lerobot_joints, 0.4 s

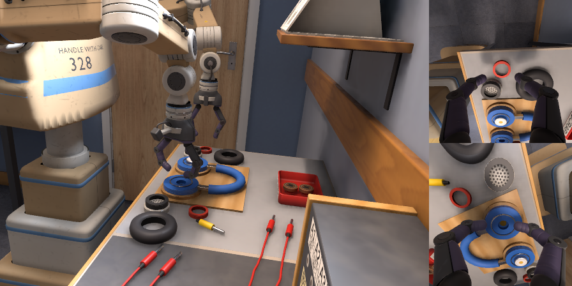R joints 101 7 -109 99 -70 6 28, 361 -101 55, 0 0 -100, -90 44 0, 44, tips 0 -31 130, 0 30 130. L joints 110 28 -122 110 -63 7 -11, 372 233 59, 0 0 -100, 100 0 0, 51, tips 0 34 146, 0 -34 147. Torso joints 441. Base. Camera 547 -842 419, -12 93 -34, 99 16 6
{"right_j1.pos": 101.4, "right_j2.pos": 7.2, "right_j3.pos": -109.3, "right_j4.pos": 99.1, "right_j5.pos": -70.4, "right_j6.pos": 5.9, "right_j7.pos": 27.5, "right_grip.pos": 35, "right_thumb_x.pos": 0.0, "right_thumb_y.pos": -30.5, "right_thumb_z.pos": 130.0, "right_index_x.pos": 0.0, "right_index_y.pos": 29.8, "right_index_z.pos": 130.4, "left_j1.pos": 109.6, "left_j2.pos": 28.2, "left_j3.pos": -122.0, "left_j4.pos": 110.0, "left_j5.pos": -62.8, "left_j6.pos": 6.5, "left_j7.pos": -10.9, "left_grip.pos": 41, "left_thumb_x.pos": 0.0, "left_thumb_y.pos": 34.4, "left_thumb_z.pos": 146.4, "left_index_x.pos": 0.0, "left_index_y.pos": -33.6, "left_index_z.pos": 146.5, "t1.pos": 440.7, "forward.pos": 0.0, "left.pos": 0.0, "turn_left.pos": 0.0}

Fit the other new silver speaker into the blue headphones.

{"right_j1.pos": 101.4, "right_j2.pos": 7.1, "right_j3.pos": -109.4, "right_j4.pos": 99.0, "right_j5.pos": -70.5, "right_j6.pos": 6.0, "right_j7.pos": 27.5, "right_grip.pos": 34, "right_thumb_x.pos": 0.0, "right_thumb_y.pos": -30.4, "right_thumb_z.pos": 130.0, "right_index_x.pos": 0.0, "right_index_y.pos": 29.9, "right_index_z.pos": 130.4, "left_j1.pos": 109.6, "left_j2.pos": 28.3, "left_j3.pos": -122.0, "left_j4.pos": 110.1, "left_j5.pos": -62.7, "left_j6.pos": 6.4, "left_j7.pos": -10.9, "left_grip.pos": 41, "left_thumb_x.pos": 0.0, "left_thumb_y.pos": 34.2, "left_thumb_z.pos": 146.4, "left_index_x.pos": 0.0, "left_index_y.pos": -34.2, "left_index_z.pos": 146.5, "t1.pos": 440.7, "forward.pos": 0.6, "left.pos": 0.1, "turn_left.pos": -0.6}
